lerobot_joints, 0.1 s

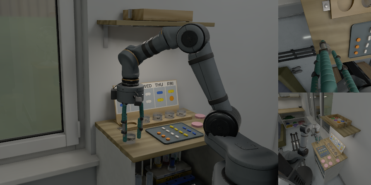R joints 59 -49 17 102 -20 72 -18, 474 -195 833, 0 0 -100, -22 -98 0, 56. Torso joints 565. Base. Camera 183 742 1253, 26 -93 -25, -96 -27 2
{"j1.pos": 58.9, "j2.pos": -48.6, "j3.pos": 16.6, "j4.pos": 101.8, "j5.pos": -20.1, "j6.pos": 72.5, "j7.pos": -18.0, "grip.pos": 44, "t1.pos": 565.3, "forward.pos": 0.0, "left.pos": 0.0, "turn_left.pos": 0.0}

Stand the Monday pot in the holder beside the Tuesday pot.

{"j1.pos": 59.1, "j2.pos": -48.8, "j3.pos": 16.7, "j4.pos": 102.4, "j5.pos": -19.7, "j6.pos": 71.5, "j7.pos": -17.7, "grip.pos": 44, "t1.pos": 565.3, "forward.pos": 0.1, "left.pos": 0.1, "turn_left.pos": 0.0}
